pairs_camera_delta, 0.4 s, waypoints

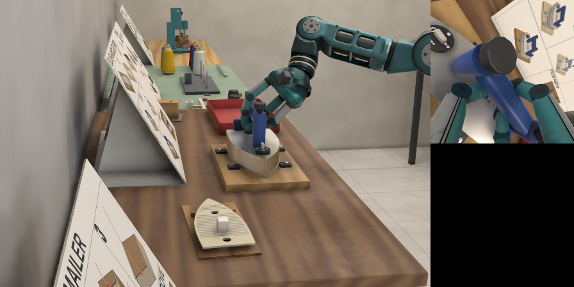R 71 -44 1355, -74 66 11, -44 -60 67, 2, tips 0 -11 152, 5 3 149, -10 6 153. Base. Camera 452, 0 -96 -29

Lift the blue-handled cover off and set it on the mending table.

position x=+1 y=+1 z=+0 rotation rx=-0.2 ry=+0.2 rz=+0.0 grip=-2 thumb thumb_x=+0 thumb_y=+15 thumb_z=-7 index index_x=-10 index_y=-6 index_z=-7 middle middle_x=+19 middle_y=-12 middle_z=-12 | base forward=+0 left=+0 turn_left=+0.0
